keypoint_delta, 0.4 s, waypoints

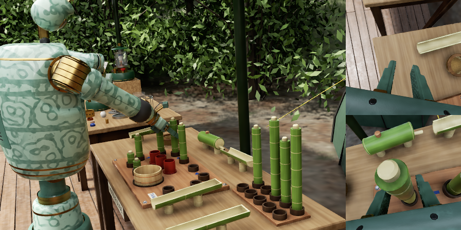R -34 541 1876, 68 69 24, 33 1 -94, 45. L -370 373 2091, 5 88 48, 100 -1 -9, 28. Base. Camera 660, -2 23 97, 100 8 0

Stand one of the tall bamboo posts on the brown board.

R494496498500501500500501500 L500500500 B500500500
